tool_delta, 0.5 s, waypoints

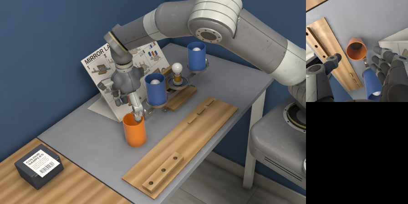R -152 780 964, -1 100 3, -43 -3 90, 91, tips 0 -59 176, 30 56 178, 0 56 178, -30 56 178. Base. Camera 948, -6 62 78, 100 9 0

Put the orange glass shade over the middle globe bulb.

R501498571500501500499t500500500i500500500m500500500r500500500 B500500500
